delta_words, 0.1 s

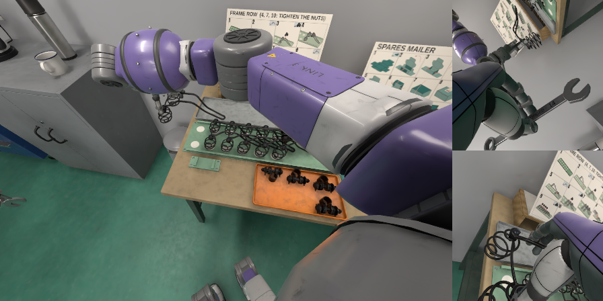R -192 365 466, 7 99 10, 54 -12 83, 83, tips 15 -4 125, 23 99 125, 6 89 125, -10 43 56. L -508 319 121, -50 0 87, -87 -1 -50, 7, tips 14 -37 125, 22 -59 126, 4 -60 126, -10 -41 66. Base. Head -30 55. Camera 558, 0 82 58, 100 0 0

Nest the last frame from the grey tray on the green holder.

R down 7 away 1 tipaway 0 close 15t502552496i498464500m500482497r500500500 L right 1 up 1 tipaway 0 close 7t502483494i499509497m500508497r500500499 B500500500
